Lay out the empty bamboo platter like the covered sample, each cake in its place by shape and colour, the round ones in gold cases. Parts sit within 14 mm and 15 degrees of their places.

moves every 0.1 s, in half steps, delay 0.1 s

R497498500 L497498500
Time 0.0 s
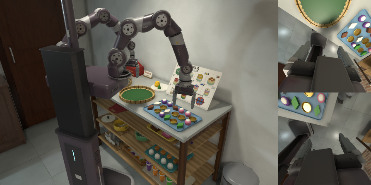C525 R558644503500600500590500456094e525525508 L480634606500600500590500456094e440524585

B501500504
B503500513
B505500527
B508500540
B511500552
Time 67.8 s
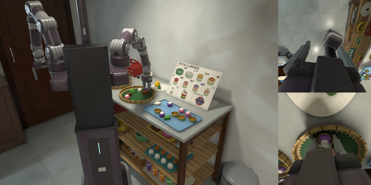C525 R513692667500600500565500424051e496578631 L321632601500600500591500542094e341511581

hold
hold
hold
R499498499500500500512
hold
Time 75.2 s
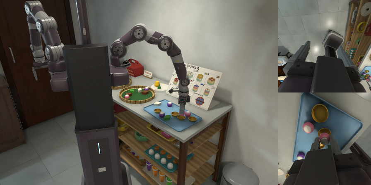C525 R567683549500600500467500406036e537564553 L321632601500600500591500542094e341511581

R499538499
R500530500
R500518500
R499508501
R497502500499500499525
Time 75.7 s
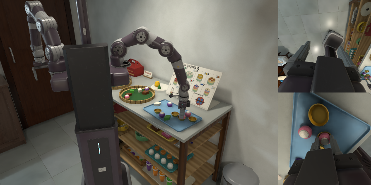C525 R568691548499600500466500406036e537571553 L321631601500600500591500542094e341511581

hold
hold
hold
hold
R497508500
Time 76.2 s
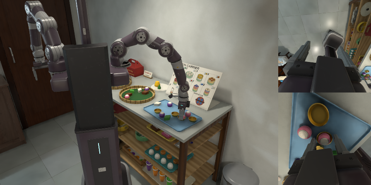C525 R568691548500600500466500406061e537571553 L321632601500600500591500542094e341511581

R496516501500500500497
R496514501
R499504501501500499497
hold
R497498500500500500497
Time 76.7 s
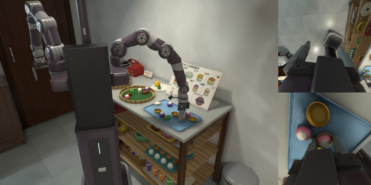C525 R567694549500600500466500406054e537573553 L321631601500600500591500542094e341511581

hold
R499498501500500500497
hold
R499496499
R499488499
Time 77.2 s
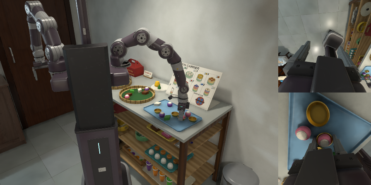C525 R567694549500600500466500406051e537573553 L321632601500600500591500542094e341511581

R500478500
R500462500
R497450500
R497454500
R497468500
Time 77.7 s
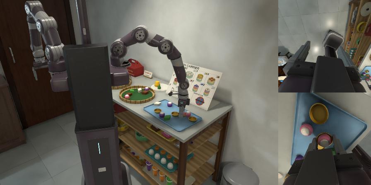C525 R567684548500600500466500406051e536564553 L321632601500600500591500542094e341511581

R500482500
R500492500
hold
hold
hold
R492486512
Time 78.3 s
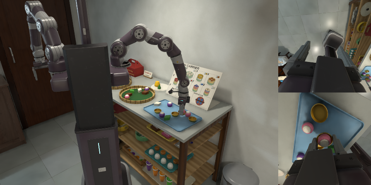C525 R567682548500600500466500406051e536563553 L321631601500600500591500542094e341511581

R485474528500498500500
R468472557
R450480582500498500500
R444486595500498500500
R442492600501496501500
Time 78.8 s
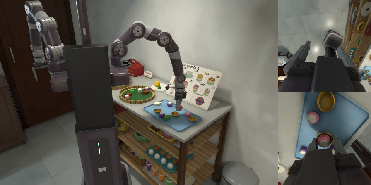C525 R560678562501600500467500406051e533555564 L321632601500600500591500542094e341511581

R441496601501496501500
R441500601e470494577 Le499500501
R442500602500496500500
R441498601
R441498601501496501500
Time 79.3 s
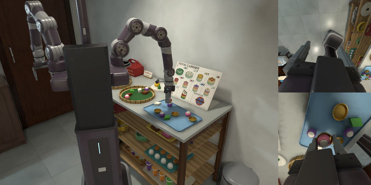C525 R545677588500600499470499405051e526552585 L321632601500600500591500542094e341511581

R441500601501496501500
R442500602501496501500
R442500602503496500500
R441500601503496500500
R441502601501496501500
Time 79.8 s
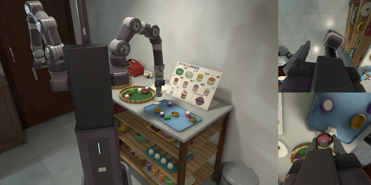C525 R531677614500600499473499404051e515552605 L321632601500600500591500542094e341511581

R442508600501496501500
R445516594
R456532576
R470548555501498501500
R483554529
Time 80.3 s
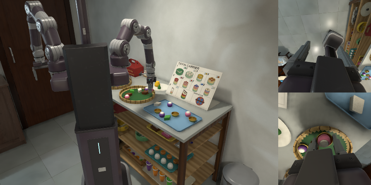C525 R518682637500600499476499403051e504561619 L320632601500600500591500542094e341511581

R494550511
R500538500503500500500
R500526497
hold
hold
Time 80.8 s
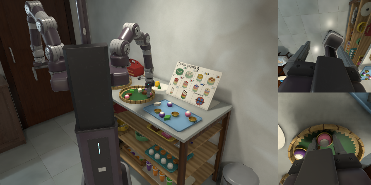C525 R516693640500600500476499403051e504569621 L321632601500600500591500542094e341511581

hold
hold
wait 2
R500500497
hold
R501498499
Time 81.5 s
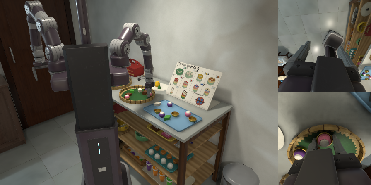C525 R516693639500600500476500403051e504569621 L320632601500600500591500542094e341511581

hold
R500498497500500500512
hold
hold
hold
hold
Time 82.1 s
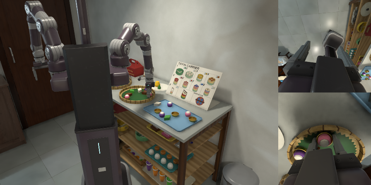C525 R517693639500600500476500403064e504569621 L320632601500600500591500542094e341511581

hold
R500494500
R500482500
R500466494
R505444476501502499500
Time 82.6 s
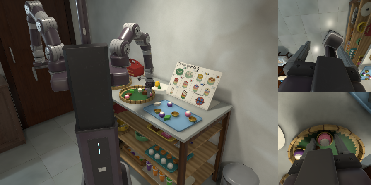C525 R517691639500600500476500403063e504566620 L321632601500600500591500542094e341511581

R510434455500504500500
R514446427500506500500
R521466407500506500486
R524482396499506501500
R524492393499508501500
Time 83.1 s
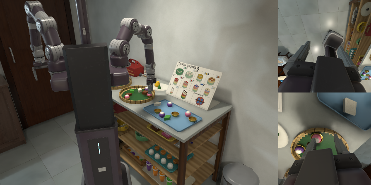C525 R520678624500600501473501404049e510553609 L320632601500600500591500542094e341511581

R524496393499508501500e531492428 Le499500501
R523498392500510500500e519498414 Le497500503
R523500392499510499500e509502410 Le497498503
R523500392499510499500e515502413
R524500391500508500500e520502416
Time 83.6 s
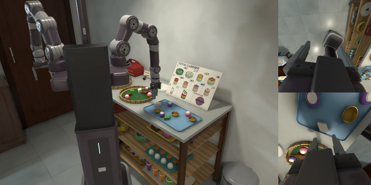C525 R526678597500600500465500406049e515552588 L320632601500600500591500542094e340511581

R525500392500508500500e508504411 Le500500500
R524504393499508499500e506506415 Le499500501
R523506392497508500500e514508421 Le497500503
R521512402499506501500
R520516413500504500500
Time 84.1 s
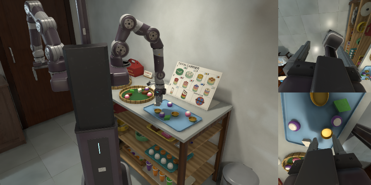C525 R532679570500600501458501409049e518554566 L320632601500600500591500542094e340511582

R512522440499504499500
R506522465
R501514486
hold
R500500500
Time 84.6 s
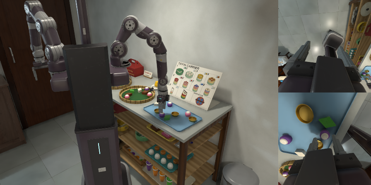C525 R535683559500600500457500410049e520558560 L321632601500600500591500542094e340511582

hold
R500502497
R500510497
R499522499
R500530500
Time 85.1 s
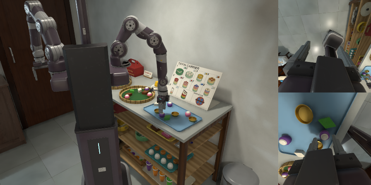C525 R535685559500600500457500410049e521560560 L320632601500600500591500542094e340511582

R500532500
R500524500
R499514499500500500486
R500506500
hold
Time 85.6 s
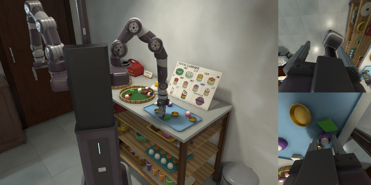C525 R535691559500600500457500410036e522565560 L321632601500600500591500542094e340511582

hold
hold
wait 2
R500492500
R499480499
R497462500
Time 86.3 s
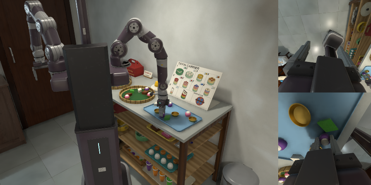C525 R535690559500600500457500410036e522564560 L321632601500600500591500542094e340511582

R497450506500496500500
R489448526500486500500
R480456549500478500500
R473476563500476500500
R475496561499476501500
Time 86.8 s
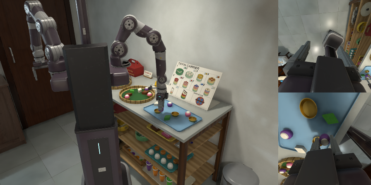C525 R532679565501600500466500406036e518553567 L320632601500600500591500542094e340511582

R481508545499484501500
R489512526501492501500
R494508511
R497504503500498500500
hold
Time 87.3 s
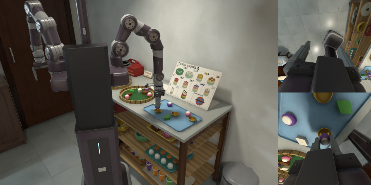C525 R529681574500600500476500403036e518555572 L321632601500600500591500542094e340511582

R500498500
R497498500500500500500e490500498
hold
hold
R503506497
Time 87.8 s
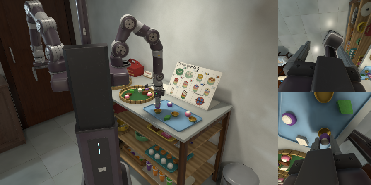C525 R528681574500600500476500403036e517555572 L320632601500600500591500542094e341511581

R506516497
R504526499
R503534500
R501534499
R500526500
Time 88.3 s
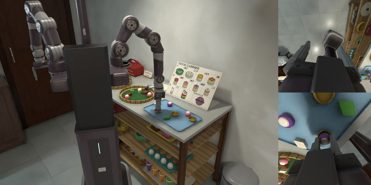C525 R529687574500600500476500403036e519562572 L321632601500600500591500542094e340511581

R500516500
R500508500e514508501
R499504499e511504500
R499502499500500500525e507502499
Re499500499
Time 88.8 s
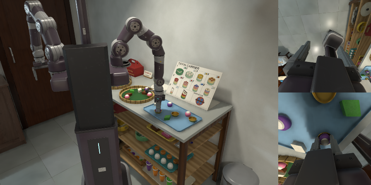C525 R529691574500600500476500403041e521564572 L321632601500600500591500542094e340511582

hold
hold
hold
R494508500
R493516501500500500497
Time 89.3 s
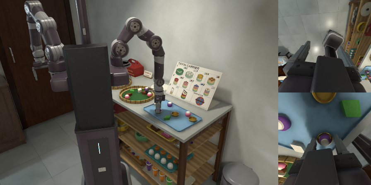C525 R529691574500600500476500403061e521565572 L320632601500600500591500542094e340511581

R493514501
hold
R500498500500500500497
hold
R500498500500500500497
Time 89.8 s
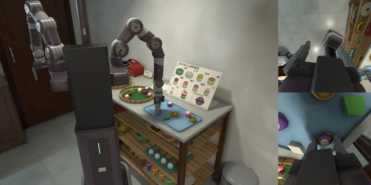C525 R528693574500600500476500403055e521566573 L321632601500600500591500542094e340511581

R499500499
R499500499500500500497
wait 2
R500498500
R500490500
R500480500
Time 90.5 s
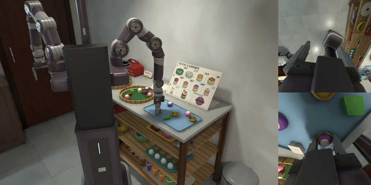C525 R528693574500600500476500403051e521566573 L321632601500600500591500542094e340511581

R499464499
R499452499
R499454499
R499466499e500468500
Re507484502
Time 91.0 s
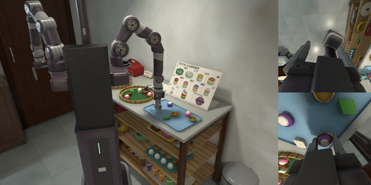C525 R528683574500600500476500403051e519556572 L320632601500600500591500542094e340511582

R500494500
hold
hold
hold
R493488507
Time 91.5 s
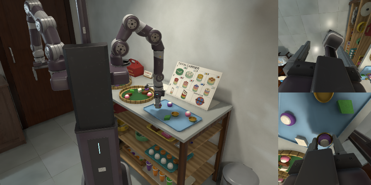C525 R528682574500600500476500403051e520556573 L321632601500600500591500542094e340510582

R484478521e501478521 Le501500499
R464476547500498500500e501474548 Le503500497
R448480567e486478570 Le503502497
R437486580500498500500e463486583
R434492585501498499500e451492586
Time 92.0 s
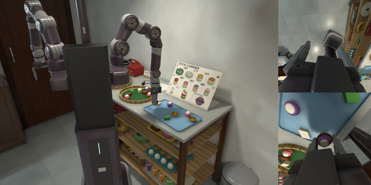C525 R520678585500600500477500403051e516550586 L321632601500600500591500542094e340511582

R433496587501496499500
R432498585
R432498585501496501500
R434498585501496501500
R434500585501496501500e436502572 Le501500499
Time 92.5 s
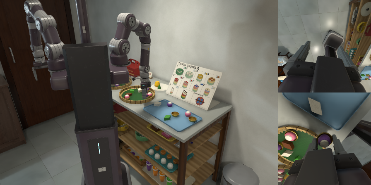C525 R503677607501600499480499402051e499550608 L320632601500600500591500542094e340510582

R434500585501496501500e438502574 Le503500497
R436498587501496501500e438500571 Le503502497
R436498587e438500568 Le503502497
R434500585503496500500e436504554
R434500585e434508534
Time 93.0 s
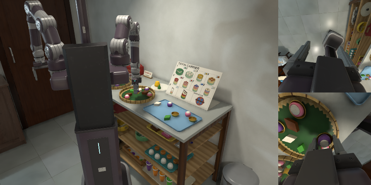C525 R486677630500600499483499402051e482550626 L320632601500600500591500542094e340511582

R434500588501496501500e434514517 Le496498504
R434502588500496500500
R436508587
R439520578501498501500
R455536561
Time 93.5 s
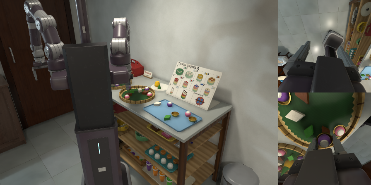C525 R469679652501600499486499401051e467556632 L320632601500600500591500542094e340511582

R472550537
R488552517
R497546506
R501534501
R501522499
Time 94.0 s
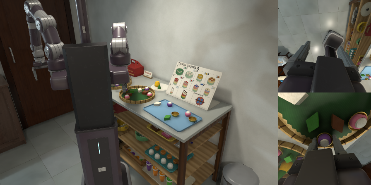C525 R464691659500600500486500401051e465569634 L320632601500600500591500542094e340510582

hold
R501502499
hold
hold
hold
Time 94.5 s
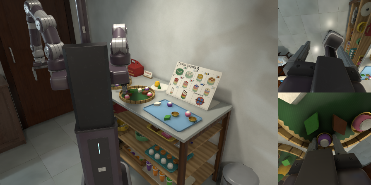C525 R464693659500600500486500401051e465570634 L320632601500600500591500542094e340510582

hold
hold
R501500499
hold
hold
R501500499500498500512
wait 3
R501488499
R501470499
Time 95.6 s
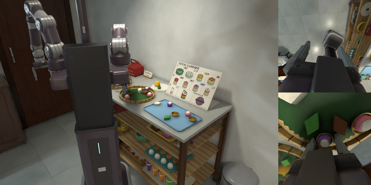C525 R464693659500600500487500401063e465570634 L320632601500600500591500542094e340510582

R508452488500498500500
R524438467500492500500
R542440445500484500500
R557458423500478500500
R564476411499476499500
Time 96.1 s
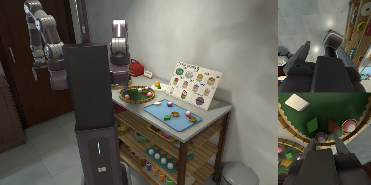C525 R470680652500600501495501400063e470555630 L320632601500600500591500542094e340510582

R567490408499474499500
R567496408499470501500
R569500406499468501500e573494479 Le501500499
R569500409500466500479e576498468 Le503500497
R570500411499466499500
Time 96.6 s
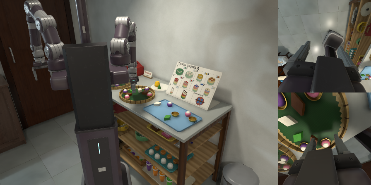C525 R486678628499600501520501402063e488551624 L320632601500600500591500542094e340511582

R569498406499464499500
R567500405499464499500
R569500406499462499500
R567500408499462499500
R567500408499462499500
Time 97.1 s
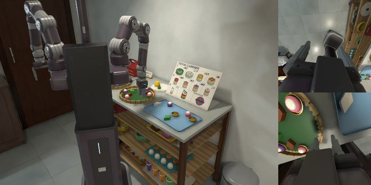C525 R504678605499600501551501414042e511551607 L320632601500600500591500542094e340511582

R566500406499464499500
R566500404499464499500
R567500405499464499500
R567500408499466499500
R567500408499468499500
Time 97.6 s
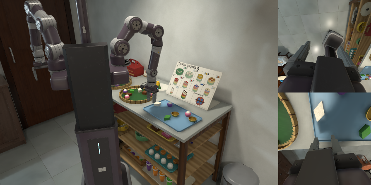C525 R521678581499600501576501435042e528551579 L321632601500600500591500542094e340511582

R567500408499470499500
R567502408499472499500
R564508413499476499500
R560514420499480499500
R548520437499484499500
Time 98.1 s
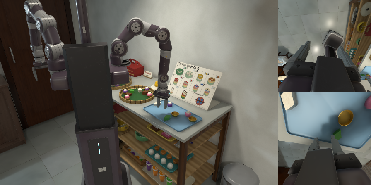C525 R537679558499600501589501455042e533553557 L321632601500600500591500542094e340511582

R531524457499490499500e516526464 Le501500499
R519518477e509520481
R509508492e505510493
hold
hold
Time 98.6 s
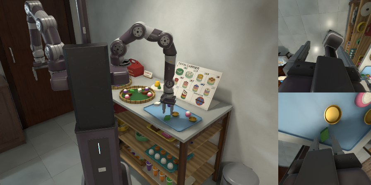C525 R543684550500600500592500460042e536557552 L321631601500600500591500542094e340511582

R500500500500498500500
hold
R500498500500500500500
R497506500
R496520498
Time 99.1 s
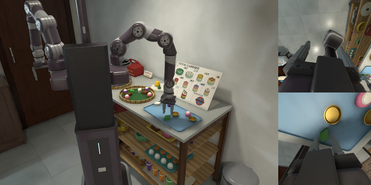C525 R544684550500600500592500461042e536557552 L321631601500600500591500542094e340511582

R496532498
R497538500
R500534500
R500522500
R500510500500500500487
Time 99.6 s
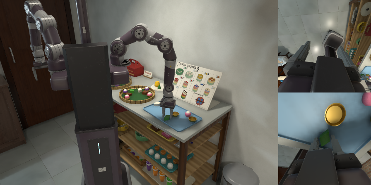C525 R543692550500600500592500461042e536566551 L321631601500600500591500542094e340511582

R500504500
hold
R497500500
hold
hold
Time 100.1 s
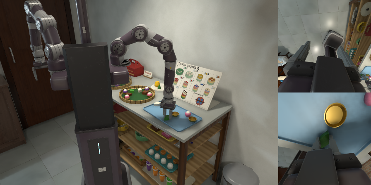C525 R543693550500600500592500461030e536566551 L321632601500600500591500542094e340511582

R500496500
R500486500
R500472500
R499454501
R497452500
